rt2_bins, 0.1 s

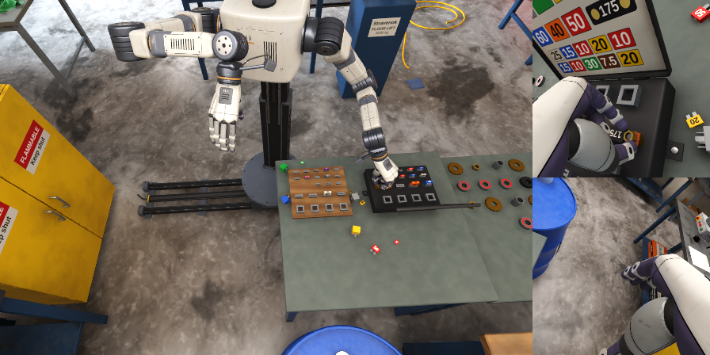R 520 18 1380, 0 0 -100, 100 0 0, 96, tips 15 -12 123, 21 106 124, 4 106 125, -13 107 122, -28 104 102. L 355 528 958, 0 1 -100, -59 -81 -1, 5, tips 15 -33 124, 15 -62 125, 7 -44 74, -10 -40 66, -21 -39 59. Base. Camera 1008 240 2019, -48 -14 -86, -22 98 -4

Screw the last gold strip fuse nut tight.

0 128 128 128 128 128 128 0 128 128 128 128 128 128 128 128 128 128 128 128 128 128 128 128 128 128 128 128 117 246 128 130 128 128 128 128 128 128 128 128 128 128 128 128 128 128 128 128
